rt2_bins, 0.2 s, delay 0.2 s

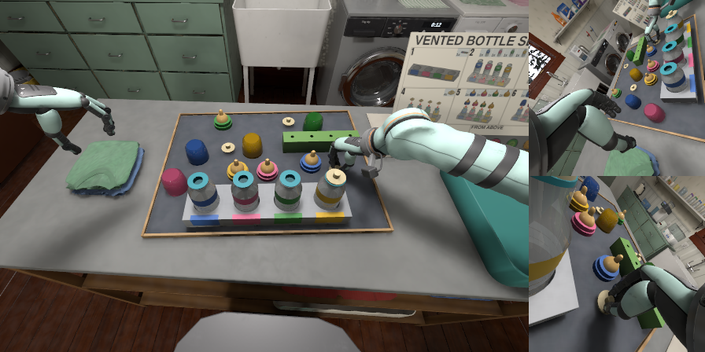R 530 -158 31, 0 0 -100, 77 64 0, 7, tips 13 27 105, 18 49 106, 4 44 105. L 420 325 214, 0 0 -100, -82 58 0, 46, tips 12 -10 105, 18 -68 105, 3 -69 105. Base. Head 3 45. Camera 152 6 493, 59 4 -81, 6 -100 -1

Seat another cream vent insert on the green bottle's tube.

0 128 128 131 128 128 130 255 128 128 128 128 127 127 128 128 128 128 128 128 128 128 128 108 128 128 128 128 128 128 128 128 128 128 128 128 128 128
